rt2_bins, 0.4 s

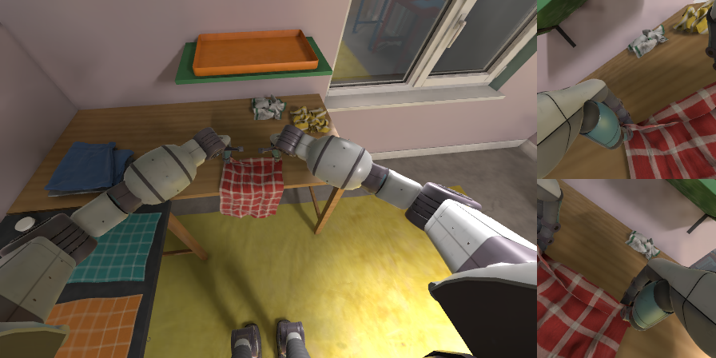R 715 -103 63, 3 1 -100, 100 1 3, 0, tips 21 51 151, 29 70 153, 6 69 153. L 728 117 63, 3 -1 -100, -100 -1 -3, 0, tips 21 -52 152, 30 -70 155, 6 -65 153. Base. Head -6 54. Camera 113 -7 749, 58 -6 -81, -10 -100 0

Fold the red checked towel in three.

0 183 129 126 129 121 128 255 128 128 128 128 128 128 128 128 128 183 128 126 128 122 128 255 128 128 128 128 128 128 128 128 128 128 128 128 128 128
